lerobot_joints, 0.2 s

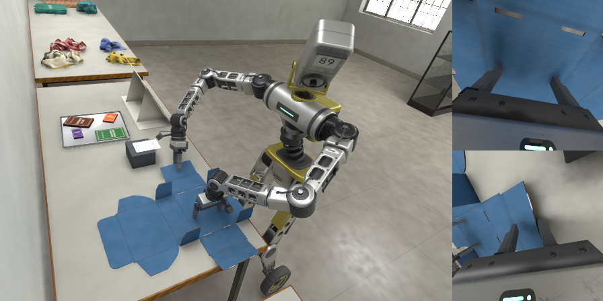R joints 62 68 -91 100 -87 44 -145, 426 -276 30, 19 40 -90, -14 -89 -43, 41. L joints 67 21 -93 84 -104 67 -29, 441 22 16, -1 -20 -98, 100 -6 0, 100. Torso joints 427. Base. Camera 922 635 892, -53 -62 -58, -82 56 14
{"right_j1.pos": 62.4, "right_j2.pos": 68.3, "right_j3.pos": -91.3, "right_j4.pos": 99.6, "right_j5.pos": -87.4, "right_j6.pos": 43.7, "right_j7.pos": -145.2, "right_grip.pos": 37, "left_j1.pos": 67.5, "left_j2.pos": 20.7, "left_j3.pos": -93.0, "left_j4.pos": 83.6, "left_j5.pos": -104.4, "left_j6.pos": 67.4, "left_j7.pos": -29.2, "left_grip.pos": 91, "t1.pos": 426.7, "forward.pos": 0.0, "left.pos": 0.0, "turn_left.pos": 0.0}

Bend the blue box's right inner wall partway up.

{"right_j1.pos": 64.0, "right_j2.pos": 68.8, "right_j3.pos": -89.9, "right_j4.pos": 102.1, "right_j5.pos": -86.5, "right_j6.pos": 45.5, "right_j7.pos": -145.4, "right_grip.pos": 37, "left_j1.pos": 65.9, "left_j2.pos": 20.0, "left_j3.pos": -93.5, "left_j4.pos": 81.5, "left_j5.pos": -104.7, "left_j6.pos": 65.5, "left_j7.pos": -30.6, "left_grip.pos": 91, "t1.pos": 425.4, "forward.pos": 0.0, "left.pos": 0.0, "turn_left.pos": 0.0}
